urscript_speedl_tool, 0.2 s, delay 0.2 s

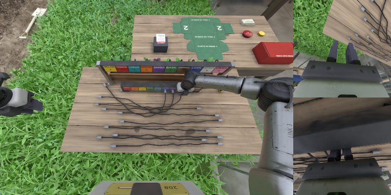R 244 683 299, 0 100 -2, 100 0 -1, 12. L -450 406 113, 0 100 0, 94 0 34, 25. Base. Head 0 69. Camera 739, 0 93 36, 100 0 0

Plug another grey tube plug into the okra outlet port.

speedl(in_tool([0.001, 0.000, 0.000, 0.00, 0.00, 0.00]), a=5) # right
rq_move(255) # right
speedl(in_tool([0.000, 0.000, 0.000, 0.00, 0.00, 0.00]), a=5) # left
rq_move(187) # left
set_base([0.000, 0.000, 0.00])
set_head([0.00, 0.00])
